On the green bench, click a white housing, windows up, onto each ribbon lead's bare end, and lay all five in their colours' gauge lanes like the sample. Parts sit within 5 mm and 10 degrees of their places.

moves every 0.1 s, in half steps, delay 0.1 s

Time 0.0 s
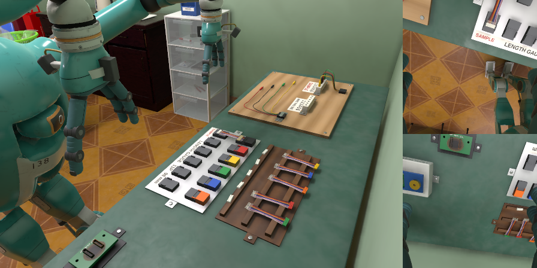C533 R456569347500600501531499595126t500425646i512574647m488574647e395524304 L502588467500600500470500405126t500575645i512426647m488426647e452541521

hold
B501501499
B502505496
B505510492
B508515488
B510520484
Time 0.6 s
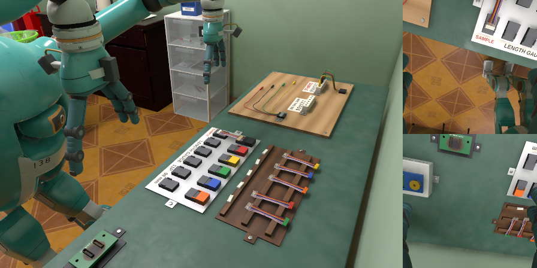C533 R456569347500600501532499595126t500425646i512574647m488574647e395524305 L504588467500600501469500405126t500575645i512426647m488426647e455541521

B512524481
B514527478
B515530476
B517533474
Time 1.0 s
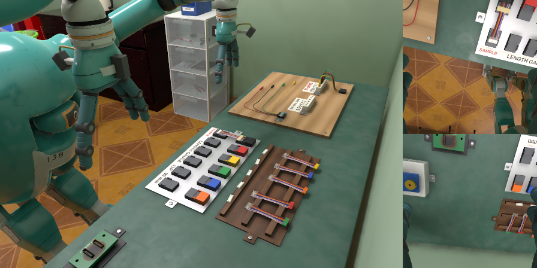C533 R460569350500600501537499593126t500425646i512574647m488574647e397524311 L515588467500600500463500407126t500575645i512426647m488426647e469541523

B518534472
B519535472
B519536471
B519535471
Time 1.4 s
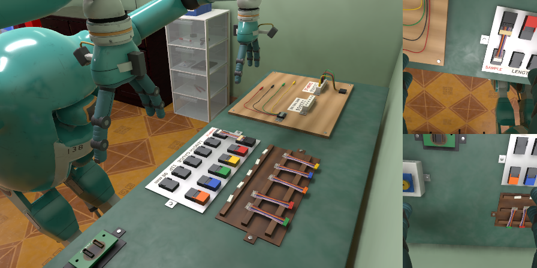C533 R466569353501600501545499589126t500425646i512574647m488574647e399524320 L530588465500600501456500410126t500575645i512426647m488426647e489541525

B518534472
B517533473
B516531475
B514527478
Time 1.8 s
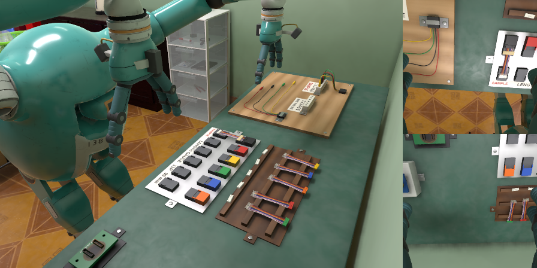C533 R472569355501600501552499585126t500425646i512574647m488574647e403524328 L546588461500600501448500415126t500575645i512426647m488426647e510541525

B512524480
B510520484
B508516487
B506512491
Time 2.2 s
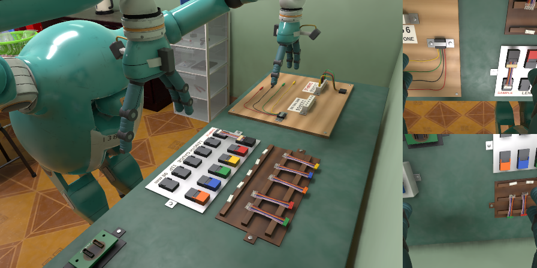C533 R477569357500600501558499582126t500425646i512574647m488574647e405524334 L557588458500600501443500418126t500575645i512426647m488426647e525541524

B503507495
hold
hold
hold
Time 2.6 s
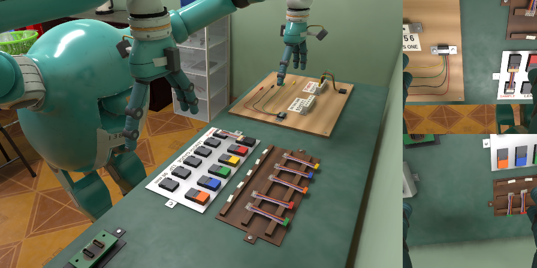C533 R478569358500600501559499581126t500425646i512574647m488574647e407524336 L560588457500600501441500419126t500575645i512426647m488426647e529541523

hold
hold
hold
hold
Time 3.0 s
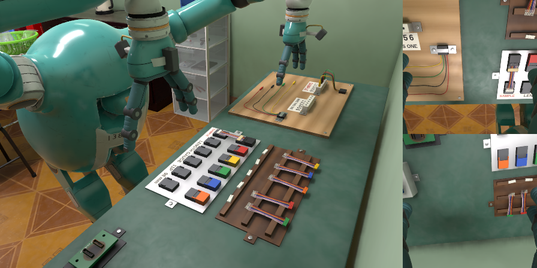C533 R478569357501600501559499581126t500425646i512574647m488574647e406524336 L560588457500600501442500419126t500575645i512426647m488426647e529541523

hold
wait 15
R511508515500484500500t500506500i500494500m500494500 L501504496500492500500t500493500i500507500m500507500
R525518530500468500500t500512500i500488500m500488500 L500508490500484500500t500488500i500512500m500512500
R536526542500464500500 L500514490500482500500t500488500i500512500m500512500
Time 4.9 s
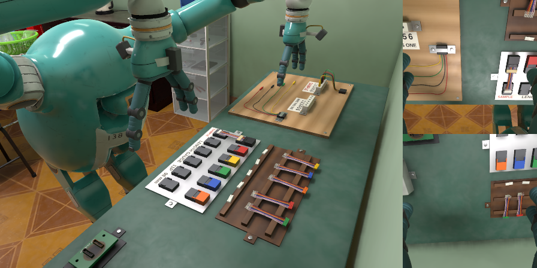C533 R479570360501600501552499585125t500428646i512570647m488570647e408524336 L560588456500600500445500417125t500572646i512430647m488430647e529541523

R542528549500464500500t500510499i500490499m500490499 L500520493500482500500t500490500i500511500m500511500
R544530553500464500500t500507500i500489500m500489500e554504521 L499524494500482500500t500493500i500511500m500511500
R543532554500464500500t500506500i500489500m500489500e553504522 L499526494500482500500t500495500i500511500m500511500
R542536551500464500500t500505500i500490500m500490500e552512519 L500528493500482500500t500495500i500510500m500510500
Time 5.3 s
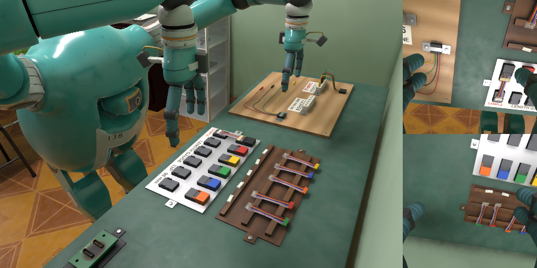C533 R488577371500600501527499596098t500441646i512556647m488556647e418525339 L559593455500600501457500410098t500559646i512444647m488444647e530542522

R540540550500464500500t500506500i500496500m500496500e552516519 L500530493498482499500t500494500i500504500m500504500
R540544548500464500500t500507500i500497500m500497500e551518521 L500532493500482500500t500493500i500503500m500503500
R538544546500464500500t500499500i500497500m500497500 L501530496500482500500t500501500i500503500m500503500
R538544546500464500500t500509501i500488500m500488500 L501528496500482500500t500491500i500511499m500511499
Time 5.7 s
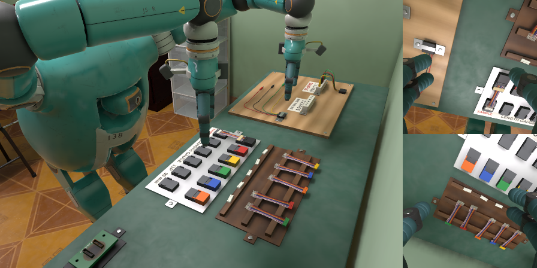C533 R497586382500600501499499600085t500448646i512550647m488550647e430529344 L560599453500600501470501405084t500552646i512451647m488451647e531543521

R538544546501464498500t500503500i500499500m500499500 L499526494500482500500t500497500i500501500m500501500
R538546546500464497500t500508500i500495500m500495500 L499522494498484499500t500491500i500504500m500504500
R538546546500464500500t500500499i500505500m500505500e546524532 L500518497498484499500t500500499i500495500m500495500
R537544548500464500500e545522537 L501514498499482502500
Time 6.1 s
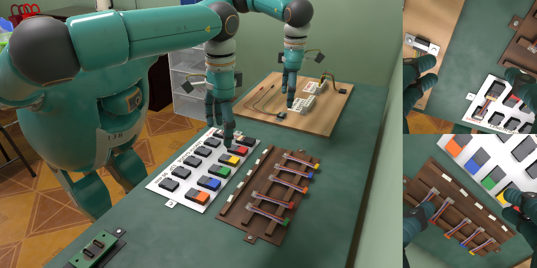C533 R506596392500600500471500596074t500453646i512544647m488544647e442535350 L559605452500600500483500401074t500547646i512456647m488456647e531545521

R537544548500464500500 L500510497499482502500
R538546546500464500500
R539544545500464500500 L500502500
R537544545498464499500 L500500500500500500500
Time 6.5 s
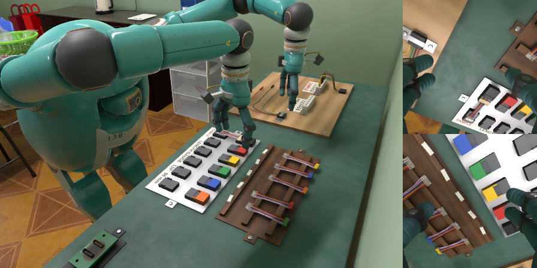C533 R514606403499600500446499584079t500451645i512548647m488548647e452541358 L559607452500600500493500400079t500549645i512452646m488452646e531545521

R535540544500464497500
R530536538501464498500e528524537
R522528528500466500500 L500500500
R512514514500480500500
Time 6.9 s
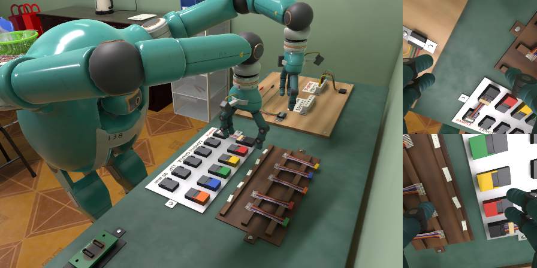C533 R521614412500600500425500566079t500451645i512548647m488548647e460548368 L559607452500600500493500400079t500549645i512452646m488452646e531545521

hold
hold
hold
hold
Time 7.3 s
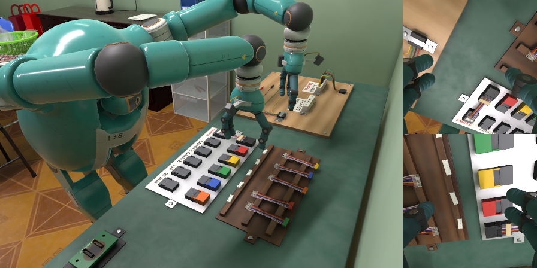C533 R522616413500600500421500562079t500451645i512548647m488548647e461550370 L559607452500600500493500400079t500549645i512452646m488452646e531545521

R503502502t500505499i500496500m500496500
R508506506t500510492i500488489m500488489
R511510508t500512488
R513510509t500512485i500488485m500488485
R513510509t500510490i500490491m500490491
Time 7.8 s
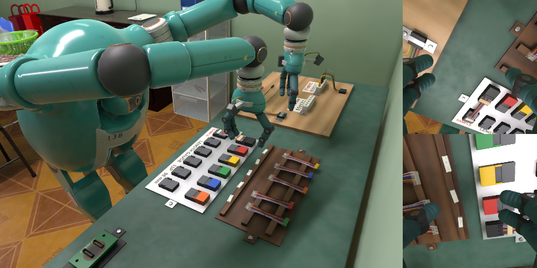C533 R523617414500600500421500562059t500460639i512537640m488537640e462551371 L559607452500600500493500400079t500549645i512452646m488452646e531545521

R515512510t500507495i500490495m500490495
R518514513i500490498m500490498
R521514515t500502500i500487500m500487500
R523516516t500503500i500488500m500488500
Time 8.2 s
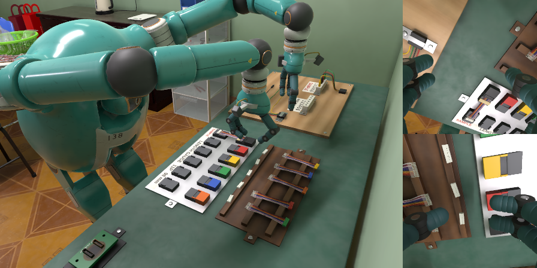C533 R527619416500600500421500562038t500471630i512526631m488526631e464553376 L559607452500600500493500400079t500549645i512452646m488452646e531545521

R523518516t500506500i500495500m500495500
R523518516t500513500i500495499m500495499
R525518517
R523518516t500500499i500498499m500498499
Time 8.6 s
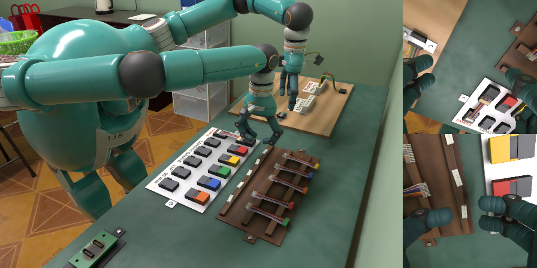C533 R532623420500600500421500562022t500477630i512516631m488516631e467558383 L559607452500600500493500400079t500549645i512452646m488452646e531545521

R520518514t500502497i500493498m500493498
R516520511t500503500i500499500m500499500
R514522512
R511520508t500500501i500501501m500501501
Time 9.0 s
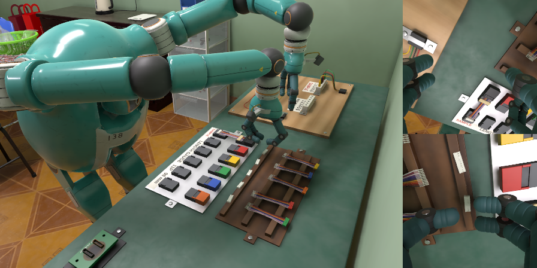C533 R536627423500600500421500562012t500482628i512511629m488511629e469562391 L559607452500600500493500400079t500549645i512452646m488452646e531545521

R507518505t500505497i500496498m500496498
R503518502t500502500i500501500m500501500
R504516501t500502501i500501501m500501501
R502512501
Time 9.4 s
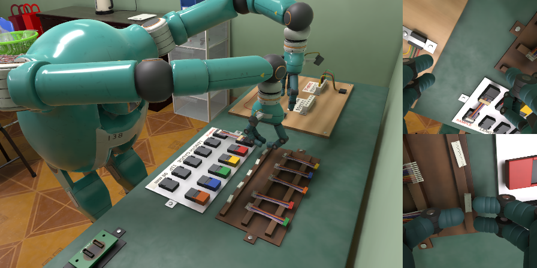C533 R538632424500600500421500562007t500486628i512510629m488510629e469565395 L559607452500600500493500400079t500549645i512452646m488452646e531545521

R502510501
hold
R500502500
hold
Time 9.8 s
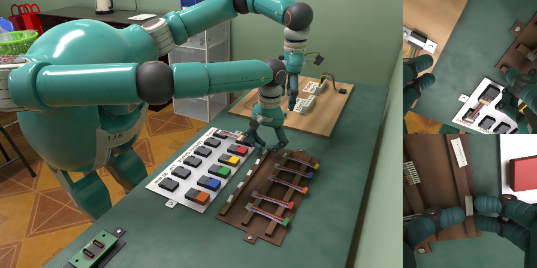C533 R538634425500600500421500562009t500486630i512513631m488513631e470567396 L559607452500600500493500400079t500549645i512452646m488452646e531545521

hold
R500506500
R498512499
R498514499500498500500
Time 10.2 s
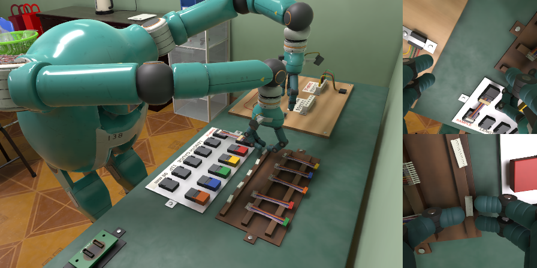C533 R538634424500600500421500562009t500486630i512513631m488513631e470567396 L559607452500600500493500400079t500549645i512452646m488452646e531545521

R500510497
R500506500
R500504500
hold
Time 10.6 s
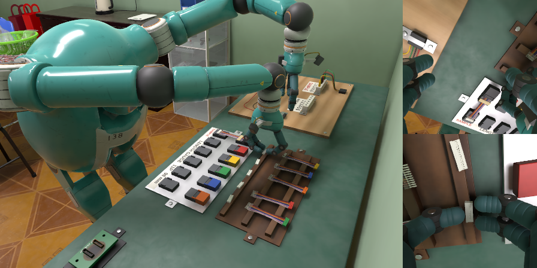C533 R538637424500600500421500561009t500486630i512513631m488513631e470568395 L559607452500600500493500400079t500549645i512452646m488452646e531545521

hold
hold
Rt500505500i500495500m500495500
hold
Rt500505500i500495500m500495500
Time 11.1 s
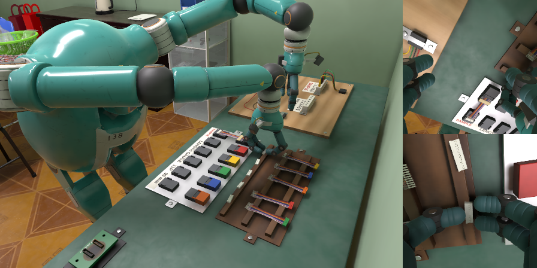C533 R538637424500600500421500561006t500488630i512511631m488511631e470569395 L559607452500600500493500400079t500549645i512452646m488452646e531545521

Rt500500499i500499499m500499499
R500502500t500501498i500498498m500498498
Rt500502498
R500498500t500503498i500497499m500498499e500492503
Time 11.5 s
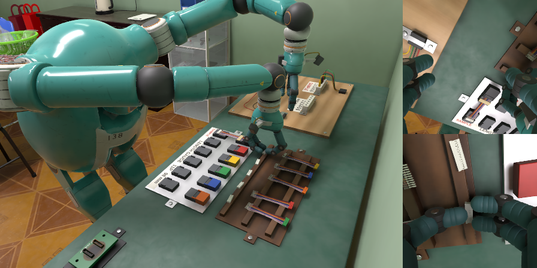C533 R538637424500600500421500561003t500489629i512509630m488509630e470568395 L559607452500600500493500400079t500549645i512452646m488452646e531545521

R500490500i500498499
R488484506
R465482515500498500500i500498499m500498499
R443484526500494500500
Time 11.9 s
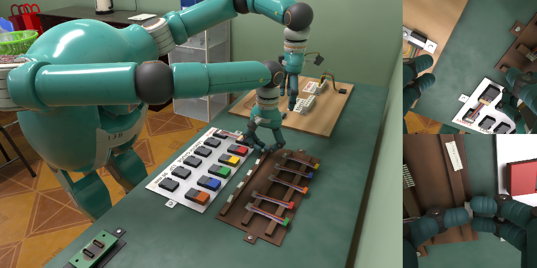C533 R536634425500600500421500561001t500490629i512508630m488508630e469566394 L559607452500600500493500400079t500549645i512452646m488452646e531545521

R422490535500494500500e487462445
R409496539500494500500e486462451
R406500540500494500500e488472462
R407502542502494501500e490478473
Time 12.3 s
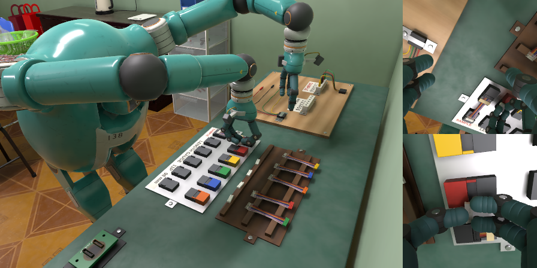C533 R519632433501600499418501558001t500490629i512508630m488508630e467558382 L559607452500600500493500400079t500549645i512452646m488452646e531545521

R410504542502494501500e491480481
R420506534500494503500e496488492
R436510529500494503500e498492499
R460508519e500498503
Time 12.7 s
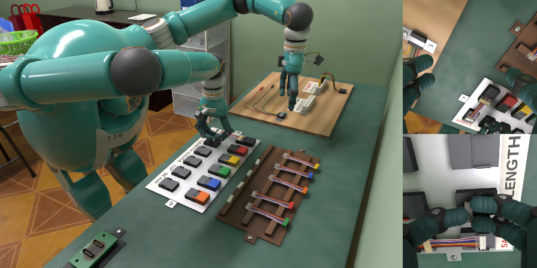C533 R500633441500600500416500554001t500490629i512508630m488508630e465554378 L559607452500600500493500400079t500549645i512452646m488452646e531546521

R481504509500498500500
hold
hold
hold
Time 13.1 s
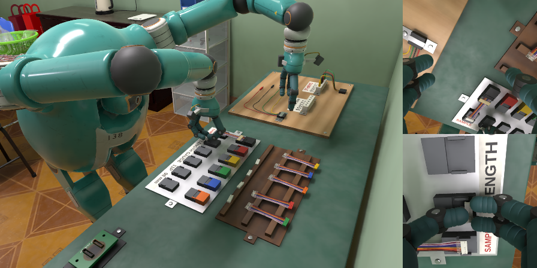C533 R496634442501600500415501553001t500490629i512508630m488508630e465553378 L559607452500600500493500400079t500549645i512452646m488452646e531545521

R500500500
hold
R500504500
R500506500
R500506500
R500506500t500502499
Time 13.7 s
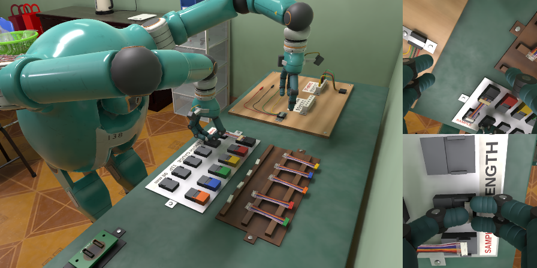C533 R496635442500600500415500553001t500490629i512508630m488508630e465554378 L559607452500600500493500400079t500549645i512452646m488452646e531545521

Rt500501500i500499500m500499500
Rt500499500i500501500m500501500
Rt500498500i500503500m500503500
Rt500496500i500504500m500504500
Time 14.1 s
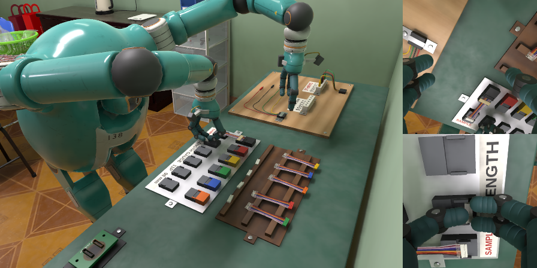C533 R496636443500600500415500553001t500490629i512508630m488508630e465554378 L559607452500600500493500400079t500549645i512452646m488452646e531545521

Rt500497500
hold
hold
R500498500i500501500m500501500
R500492500t500499501
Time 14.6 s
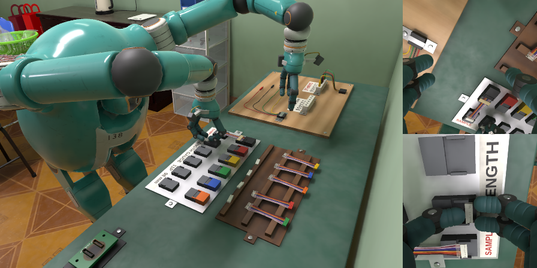C533 R496636442500600500415500553008t500487629i512512630m488512630e465554378 L559607452500600500493500400079t500549645i512452646m488452646e531545521

R502486497500498500500
R522484479500496500500
R546486459500496500500
R562492446500494503500
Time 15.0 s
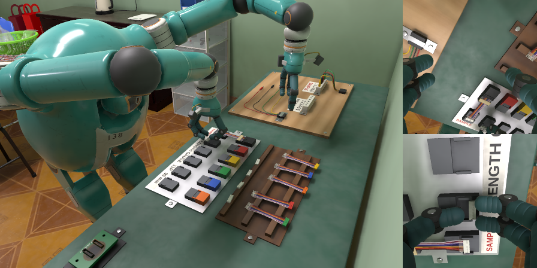C533 R498633441501600500414500551010t500486629i512513630m488513630e464553377 L559607452500600500493500400079t500549645i512452646m488452646e531545521

R570498439500494503500e498510489
R573500434500494500500
R575500435498494499500
R572502438498494499500
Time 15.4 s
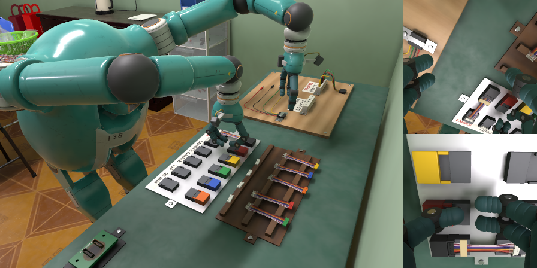C533 R513632428499600500412499548010t500486630i512513630m488513630e464556374 L559607452500600500493500400079t500549645i512452646m488452646e531545521

R570506439500494500500
R556510451500494500500e506516516
R542510464500494497500
R523506482
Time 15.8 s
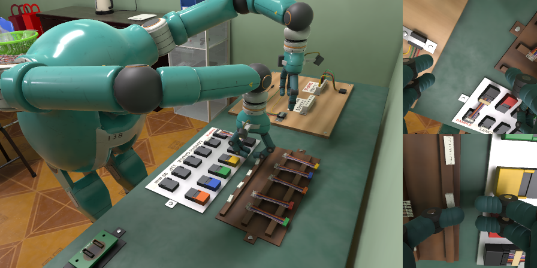C533 R528634415499600500410499544010t500486630i512513630m488513630e465561376 L559607452500600500493500400079t500549645i512452646m488452646e531545521

hold
R500500500500500500500
hold
R500500500
hold
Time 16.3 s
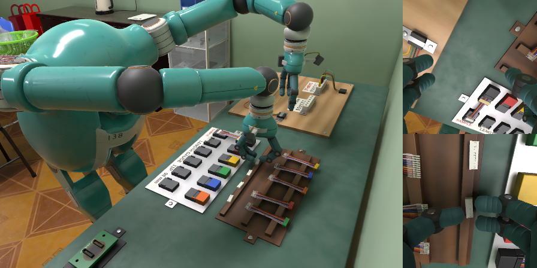C533 R531634412500600500409500542010t500486630i512513630m488513630e466563377 L559607452500600500493500400079t500549645i512452646m488452646e531545521

R502506501
R502512501500498500500
R500512503
R499510502
R500506500
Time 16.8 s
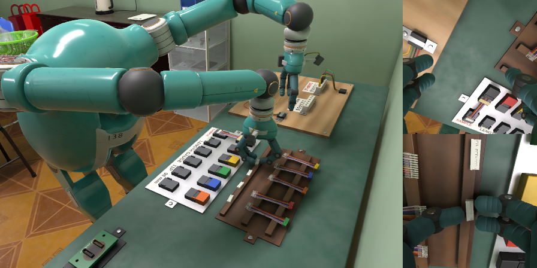C533 R531636413500600500409500541010t500486630i512513630m488513630e466564378 L559607452500600500493500400079t500549645i512452646m488452646e531545521

R500504500
hold
hold
Rt500504500i500496500m500496500
Rt500505500i500495500m500495500
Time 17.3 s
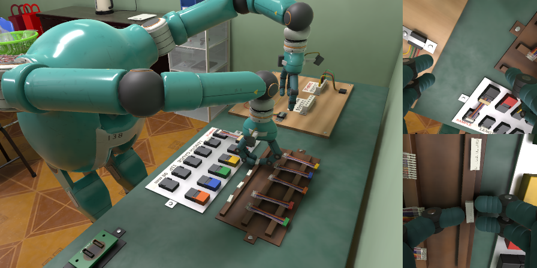C533 R531637413500600500409500541010t500486629i512513630m488513630e466564378 L559607452500600500493500400079t500549645i512452646m488452646e531545521

hold
Rt500499501i500499500m500498500
Rt500500499i500499499m500499499
Rt500502498i500498498m500498498
R500500500
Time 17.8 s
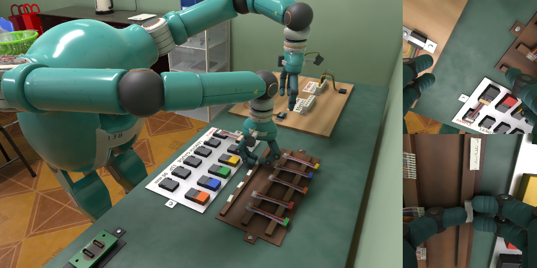C533 R531637413500600500409500541004t500488629i512510631m488509630e466564378 L559607452500600500493500400079t500549645i512452646m488452646e531545521

R500492500t500503499i500498499m500498499
R496484502
R476480510500504500500i500498500
R453480518498506499500
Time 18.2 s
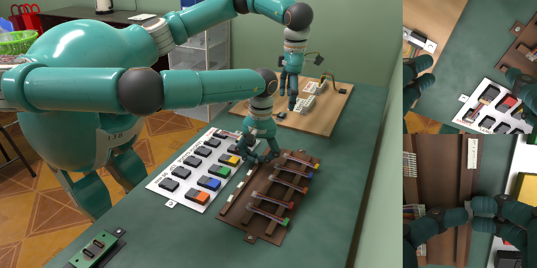C533 R530635413500600500409500542002t500490628i512509630m488509630e466563377 L559607452500600500493500400079t500549645i512452646m488452646e531545521

R431486530498506499500m500498499e482464463
R415494538500508500500i500498499
R408498541502508501500t500502499
R406500540502506501500
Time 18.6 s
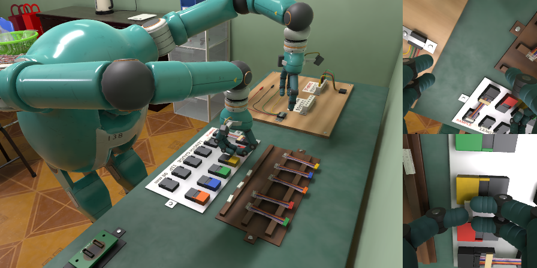C533 R513632420500600500412501547001t500490628i512508630m488508630e462557369 L559607452500600500493500400079t500549645i512452646m488452646e531546521

R409502539500506500500e487476484
R412506539500508500500e493480495
R428508533500508503500e497490498
R448510522500506503500e498494499
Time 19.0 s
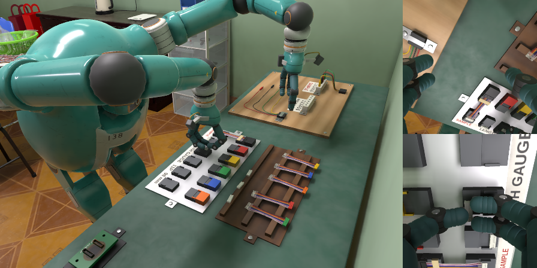C533 R494633429501600500414501551001t500490628i512508630m488508630e460552365 L559607452500600500493500400079t500549645i512452646m488452646e531545521

R472506512
R489502505
hold
hold
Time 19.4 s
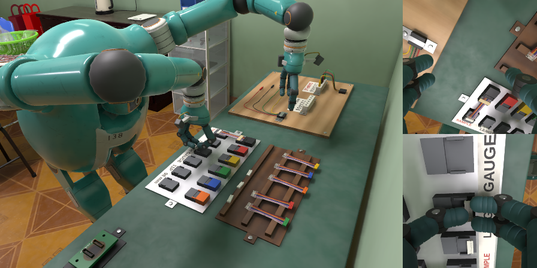C533 R488634431500600500415500553001t500490628i512508630m488508630e460551366 L559607452500600500493500400079t500549645i512452646m488452646e531545521

R503502500
R503502502
R503504502
R502506501
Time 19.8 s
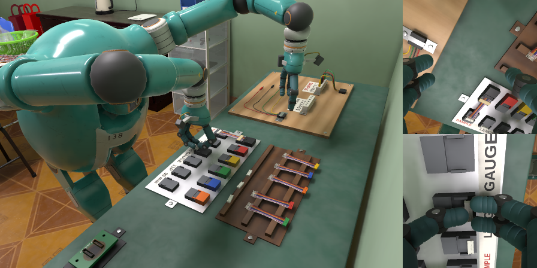C533 R489634431500600500415500553001t500490628i512508630m488508630e460552366 L559607452500600500493500400079t500549645i512452646m488452646e531545521

R500508500
R500506500
Rt500501500i500499500m500499500
Rt500499500i500501500m500501500
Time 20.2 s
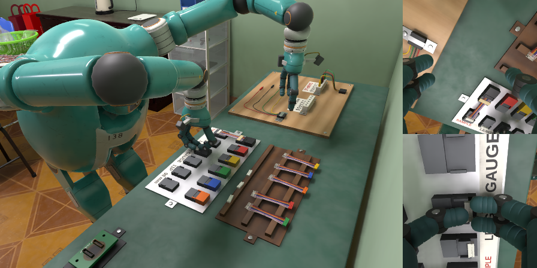C533 R489636431500600500415500553001t500490628i512508630m488508630e460553366 L559607452500600500493500400079t500549645i512452646m488452646e531545521

Rt500498500i500503500m500503500
Rt500497500
Ri500503500m500503500
Ri500502500
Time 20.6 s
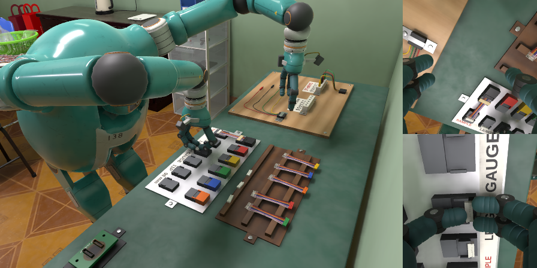C533 R489636431500600500415500553006t500488629i512511630m488511630e460553366 L559607452500600500493500400079t500549645i512452646m488452646e531545521

Rt500499501m500502501
Ri500501501 Lt500495498i500504499m500504499
R500492500t500499501 Lt500490493i500512489m500512489
R502484497 Lt500488488i500513488m500513488
R522484479i500501500 Lt500488486i500512486m500512486
